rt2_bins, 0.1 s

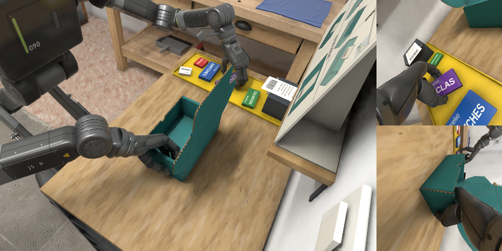R 605 -102 27, 68 -4 -73, -1 100 -7, 4, tips 12 40 122, 21 59 124, 4 59 124, -12 58 122, -28 60 109. L 592 338 19, 4 4 -100, -93 36 -2, 51, tips 15 -14 124, 23 -79 125, 6 -80 125, -10 -40 63, -21 -39 57. Base. Camera 788 -374 611, -28 57 -77, 86 51 7

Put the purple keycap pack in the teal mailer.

0 128 128 128 128 128 128 254 128 128 128 128 128 128 128 128 128 128 128 128 128 128 128 128 128 133 128 128 128 160 128 128 128 128 128 128 128 128 128 128 128 127 128 128 128 128 128 128
